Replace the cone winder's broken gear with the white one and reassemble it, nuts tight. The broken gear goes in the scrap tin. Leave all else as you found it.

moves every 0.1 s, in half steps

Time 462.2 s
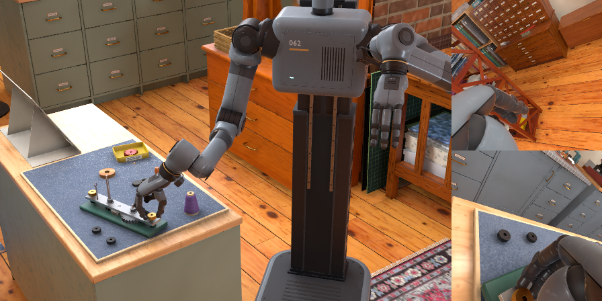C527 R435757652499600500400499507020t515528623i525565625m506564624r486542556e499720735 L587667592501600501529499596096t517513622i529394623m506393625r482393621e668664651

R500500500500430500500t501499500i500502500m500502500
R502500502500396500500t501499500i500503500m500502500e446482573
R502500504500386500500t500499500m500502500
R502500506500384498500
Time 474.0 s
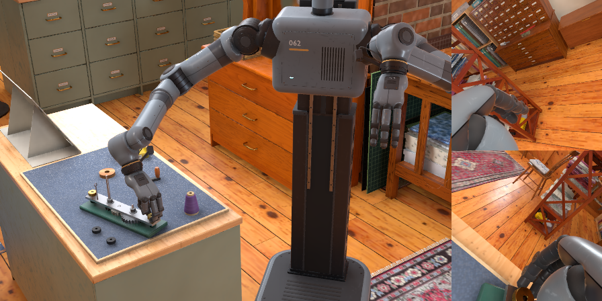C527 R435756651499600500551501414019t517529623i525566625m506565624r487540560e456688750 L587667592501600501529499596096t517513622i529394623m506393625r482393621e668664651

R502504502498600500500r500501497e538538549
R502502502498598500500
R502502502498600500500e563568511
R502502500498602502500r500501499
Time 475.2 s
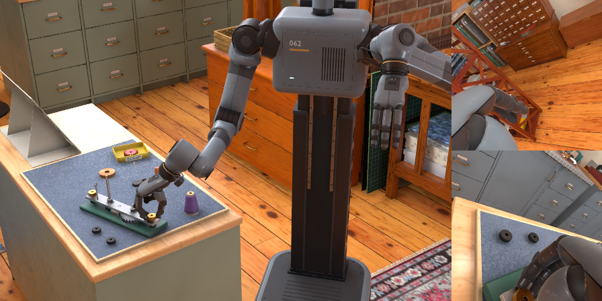C527 R435757651500600499400500506019t515528623i525564624m506564624r487542557e497719737 L587667592501600501529499596096t517513622i529394623m506393625r482393621e668664651

Rt501501500i500499500m500499500
R500500502500480502500t500499500i500501500m500501500
R500502502500436502500t500498500i500501500
R502502504500400500500t500499500i500502500m500502500
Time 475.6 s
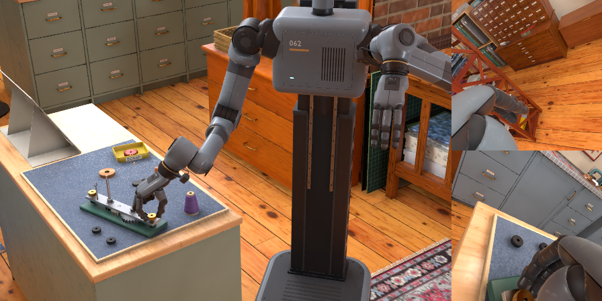C527 R435757651499600500403499475023t516526623i525565624m506566624r487542557e495719742 L587667592501600501529499596096t517513622i529394623m506393625r482393621e668664651

R502502506500386500500e428466576
R500502506500384500500
R500502506500384498500
R500500504498388498500i500501500m500501500r500499504
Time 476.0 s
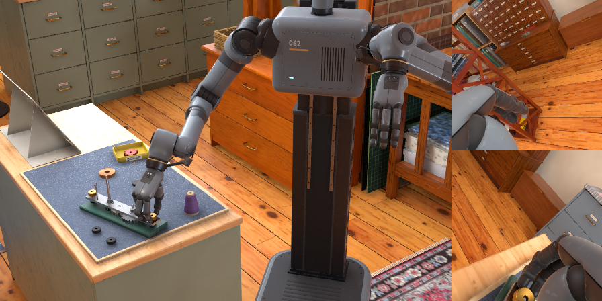C527 R435757651499600500457500410025t516526623i525567624m506567624r487542557e479708760 L587667592501600501529499596096t517513622i529394623m506393625r482393621e668664651

R500498504498396498500
R498498504500402498500t501499500i500501500m500502500r500499505e407420465
R498498504500402498500i500501500r500499505
R498498504500400498500r500499505
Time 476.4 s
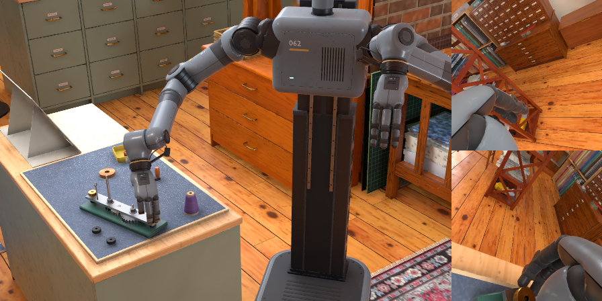C527 R435757651498600500530501405027t517525623i525568624m506569624r487540563e460691759 L587667592501600501529499596096t517513622i529394623m506393625r482393621e668664651

R498496502500396498500e469488394
R502498502500388498500r500500502
R504498502500384496500t500505500m500496500r500500502
R504496502500384498500r500500501
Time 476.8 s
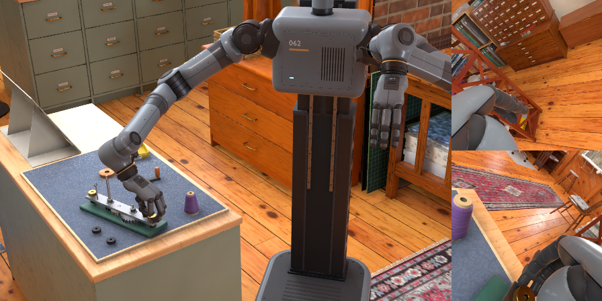C527 R435757651499600498591500458025t517527623i526569624m506567624r487540566e454688739 L587667592501600501529499596096t517513622i529394623m506393625r482393621e668664651

R504496504500408498500m500496500
R504496504502456498500i500498500m500500499
R504498506502488500500t501507498i500495499m500498499r500500498
Rt501512497i499493499m500496499r500500497
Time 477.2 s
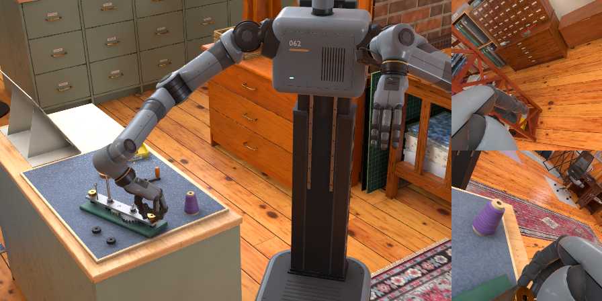C527 R435756651499600499599500488021t517529623i525567624m506565624r487540566e455686727 L587667592501600501529499596096t517513622i529394623m506393625r482393621e668664651

R504500506500526500500t501509497i500495499m500497499
R504500504500574500500t501508498m500496499r500500497
R504500504500606500500t502510498i500496499r500500497
R502500506498616500500t502511497i500495499
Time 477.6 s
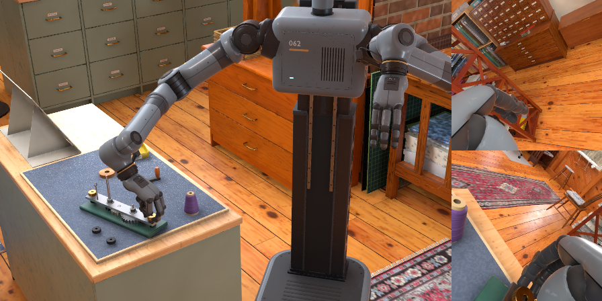C527 R435756651499600500577501436020t516529623i525566624m506564624r487540562e455688740 L587667592501600501529499596096t517513622i529394623m506393625r482393621e668664651

R502500504498614500500t502512497m500496499r500500497
R504500502498606500500e531530562
R504500502498600500500i500494498r500500497e544544543
R504500500496600500500r500501498
